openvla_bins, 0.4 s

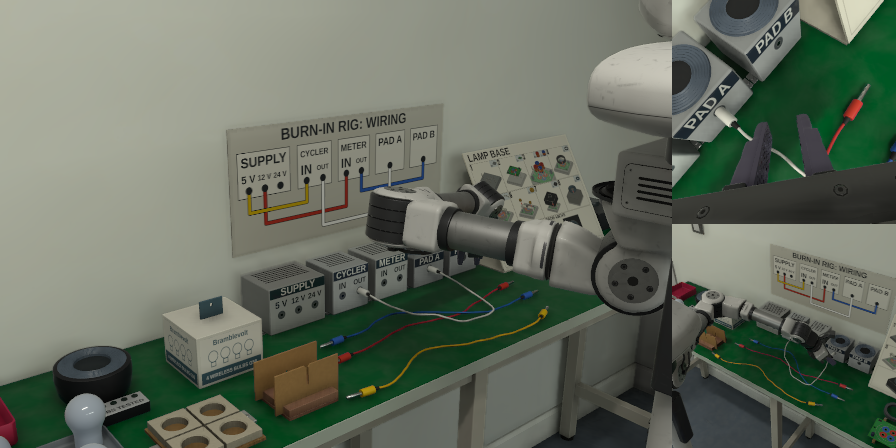R 302 79 1624, 2 56 83, 100 1 -3, 26. Base. Camera 637, 0 -96 -29

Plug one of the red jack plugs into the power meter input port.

145 135 127 128 183 144 61 128 128 128
